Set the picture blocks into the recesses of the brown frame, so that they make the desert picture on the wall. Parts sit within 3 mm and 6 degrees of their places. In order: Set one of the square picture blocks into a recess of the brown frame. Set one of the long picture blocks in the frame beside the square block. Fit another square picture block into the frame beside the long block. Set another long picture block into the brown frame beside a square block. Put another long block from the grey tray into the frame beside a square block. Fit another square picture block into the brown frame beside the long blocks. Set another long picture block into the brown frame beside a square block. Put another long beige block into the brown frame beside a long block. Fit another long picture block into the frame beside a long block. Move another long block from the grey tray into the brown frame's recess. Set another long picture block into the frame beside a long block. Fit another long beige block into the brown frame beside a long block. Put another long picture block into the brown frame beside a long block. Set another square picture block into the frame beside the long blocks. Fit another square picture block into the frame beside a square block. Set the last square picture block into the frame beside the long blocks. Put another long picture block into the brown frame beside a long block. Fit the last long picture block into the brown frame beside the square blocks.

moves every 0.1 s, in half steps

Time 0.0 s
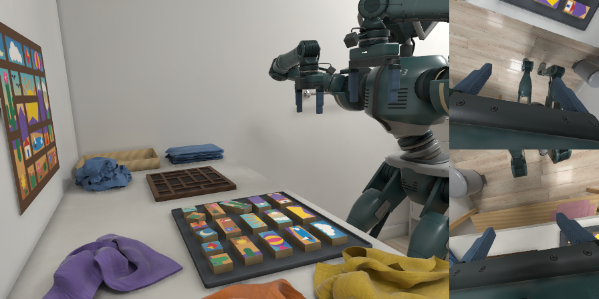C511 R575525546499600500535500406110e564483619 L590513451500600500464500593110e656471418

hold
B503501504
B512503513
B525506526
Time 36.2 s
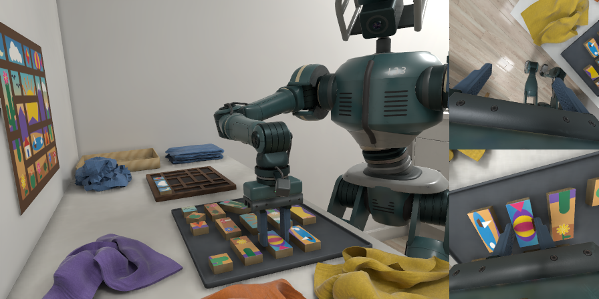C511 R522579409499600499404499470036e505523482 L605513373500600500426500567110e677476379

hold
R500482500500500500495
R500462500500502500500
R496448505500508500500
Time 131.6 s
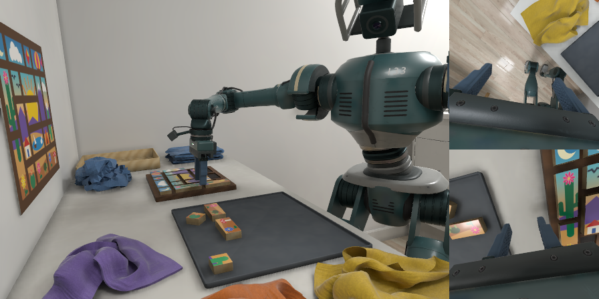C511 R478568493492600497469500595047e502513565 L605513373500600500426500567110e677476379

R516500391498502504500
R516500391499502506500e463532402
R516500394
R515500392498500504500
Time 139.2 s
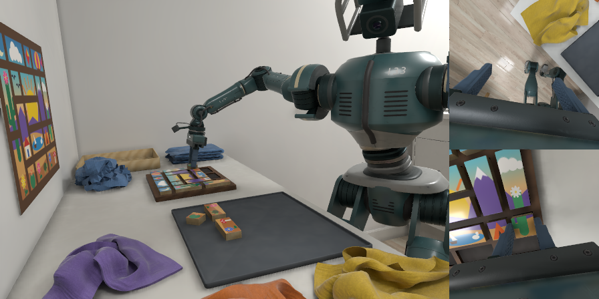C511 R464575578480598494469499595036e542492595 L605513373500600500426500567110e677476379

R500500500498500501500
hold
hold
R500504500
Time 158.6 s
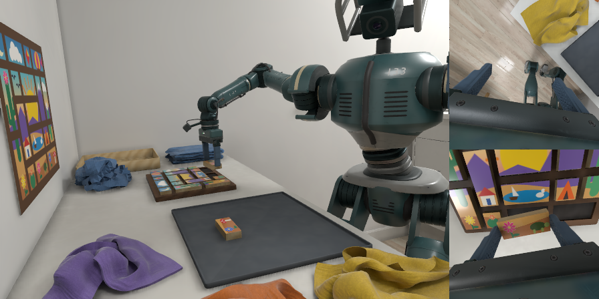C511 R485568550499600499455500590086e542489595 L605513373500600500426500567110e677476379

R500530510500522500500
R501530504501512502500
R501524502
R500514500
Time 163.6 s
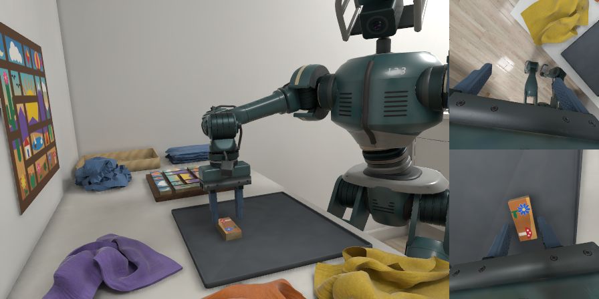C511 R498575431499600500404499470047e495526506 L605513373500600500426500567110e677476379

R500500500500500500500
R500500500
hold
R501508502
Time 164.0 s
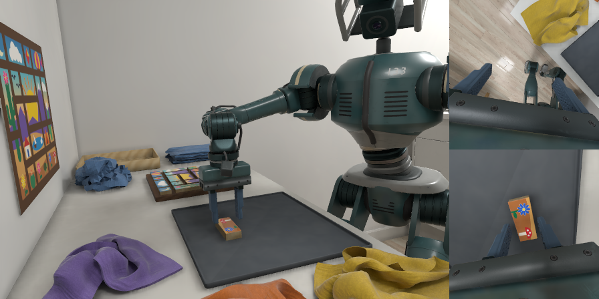C511 R498575431499600500404499470047e495526506 L605513373500600500426500567110e677476379

R501518502
R500522500
R499520498500500500485
R500514500
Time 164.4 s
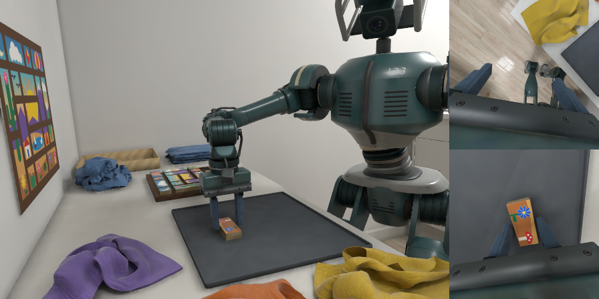C511 R498579431500600500404499470040e495527507 L605513373500600500426500567110e677476379

R500508500
hold
hold
R500502500500500500495
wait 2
R500482500
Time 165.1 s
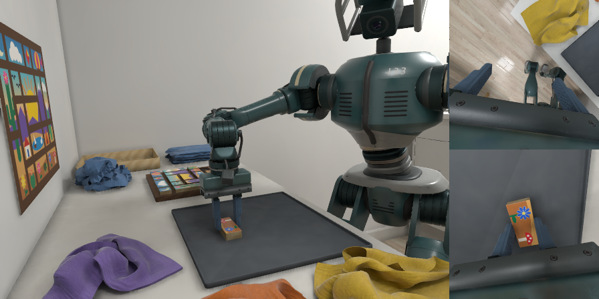C511 R498579431499600500404499470036e495528507 L605513373500600500426500567110e677476379

R500462503
R498448511
R496450525
R493462549
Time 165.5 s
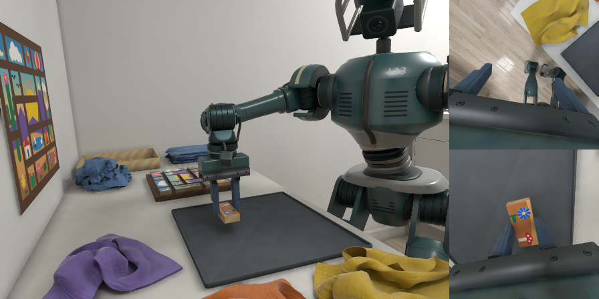C511 R497570434499600499404499470036e494524509 L605513373500600500426500567110e677476379

R490474573
R486488595
R485496608
R486500612
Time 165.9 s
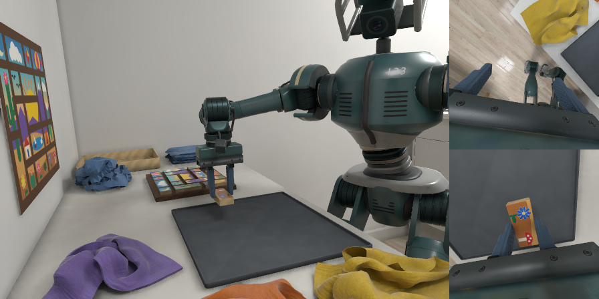C511 R495567453499600499404499470036e492522528 L605513373500600500426500567110e677476379

R484500614
R484500614502498499500
R484500614
R484500614
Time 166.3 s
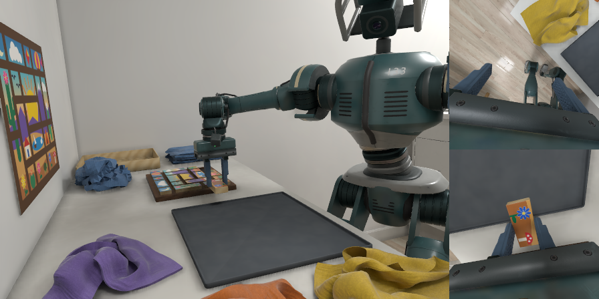C511 R491567480499600499405499469036e496517552 L605513373500600500426500567110e677476379

R483500612
R485500611
R484500614
R484500614
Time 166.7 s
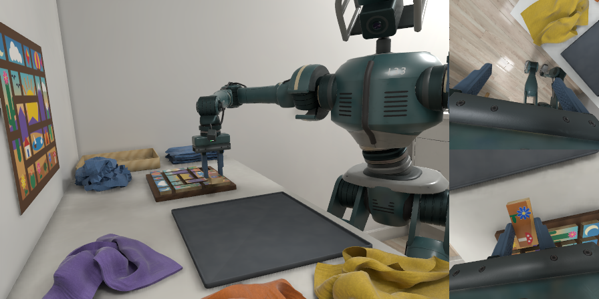C511 R488567504499600500405499469036e508507574 L605513373500600500426500567110e677476379

R483500612
R483498612e575458562
R484498614
R485500611
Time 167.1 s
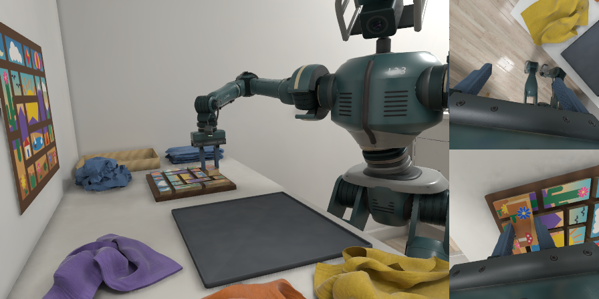C511 R484567528499600500405499469036e525497587 L605513373500600500426500567110e677476379

R483500612500498500500
R484500614
R483500615e558482523
R483500615e550490519
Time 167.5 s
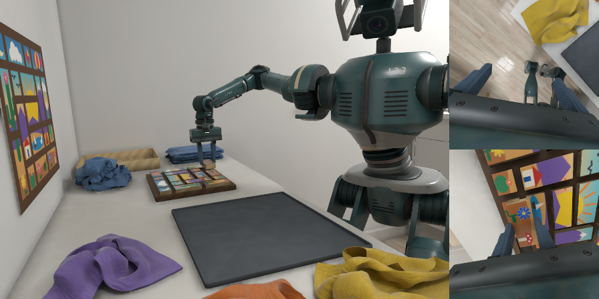C511 R481567553500600499405499469036e539491594 L605513373500600500426500567110e677476379

R484500609e542494515
R487508600e531496510
R488516587e519502506
R492524562
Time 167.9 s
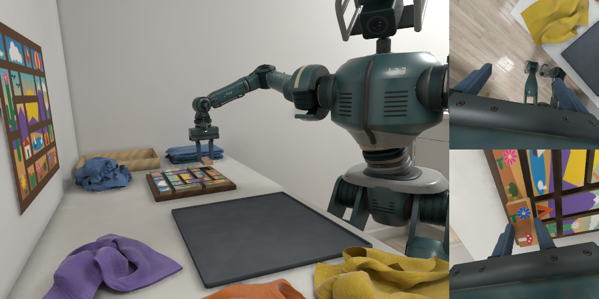C511 R479568571500600499405499468036e546490596 L605513373500600500426500567110e677477379

R494530536
R496530515
R499524506
R502514499
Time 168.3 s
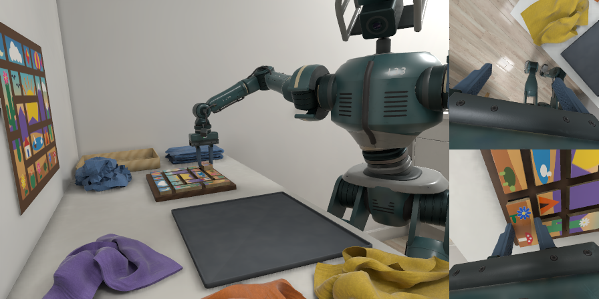C511 R478574576500600500405500468036e545492596 L605513373500600500426500567110e677476379

hold
R500500500
hold
R500500500
R500504500
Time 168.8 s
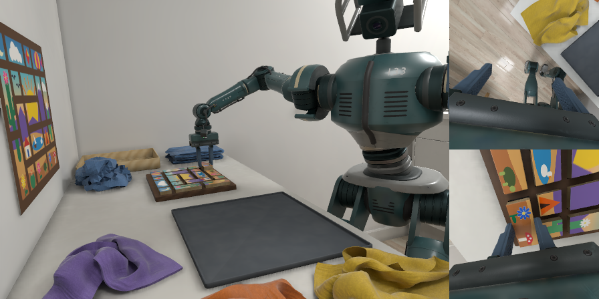C511 R478575576500600500405499468036e545492596 L605513373500600500426500567110e677476379

R500506500501500502500
R500508500
R500510500
R499510498
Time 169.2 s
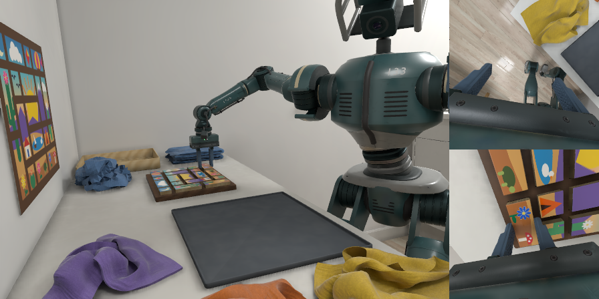C511 R478577576499600500405499468036e544492596 L605513373500600500426500567110e677476379

R499510498
hold
hold
hold
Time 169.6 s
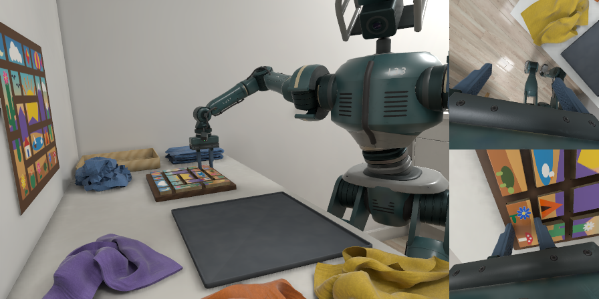C511 R478578576499600500405499468036e544492596 L605513373500600500426500567110e677476379

R500500500500500500510
R500500500500500500503
R500490500
R499474498
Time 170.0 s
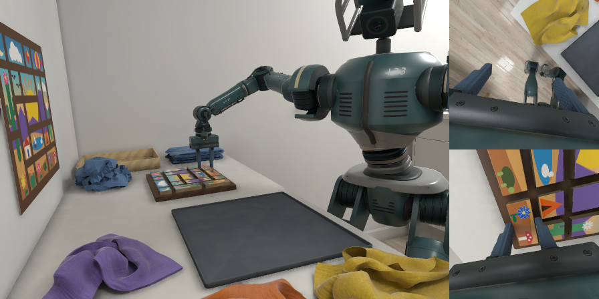C511 R478577576499600500405499468039e544492596 L605513373500600500426500567110e677476379

R502456503
R505444511e523492506
R511436522500500500540e532490507
R519430533500500500540e542486507
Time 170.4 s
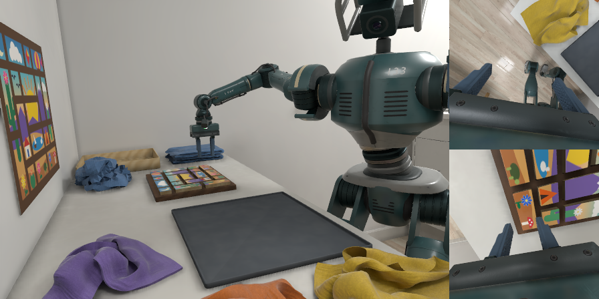C511 R479566578499600500405499468043e549490597 L605513373500600500426500567110e677476379

R525430543500500500540
R527436545500500500533
R522450538
R514468527
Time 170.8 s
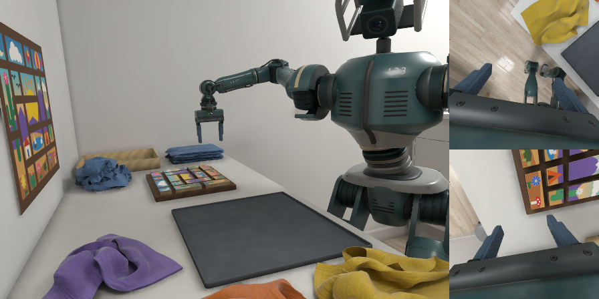C511 R485552587499600500405499468083e558486598 L605513373500600500426500567110e677476379

R508484514
R502494506
hold
hold
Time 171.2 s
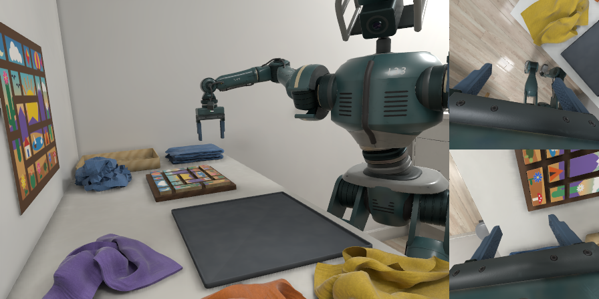C511 R485550589499600500405499468085e560485598 L605513373500600500426500567110e677476379

hold
hold
hold
hold
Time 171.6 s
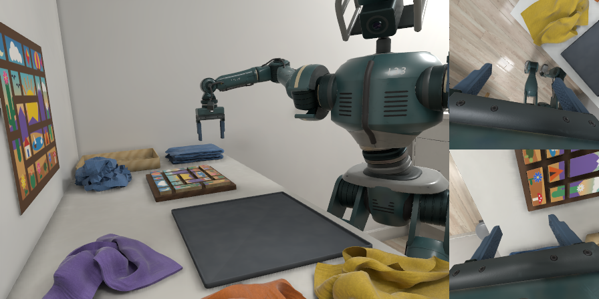C511 R485550589499600500405499469085e559485598 L605513373500600500426500567110e677476379

hold
hold
hold
hold
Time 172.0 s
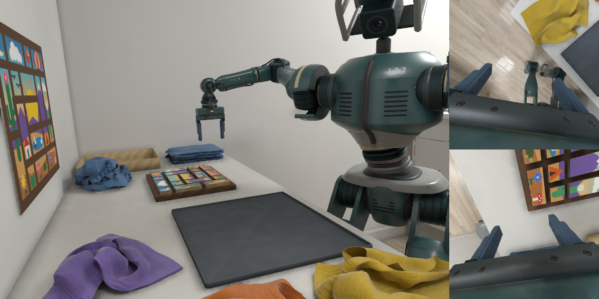C511 R485550589499600500405499469085e559485598 L605513373500600500426500567110e677476379

done
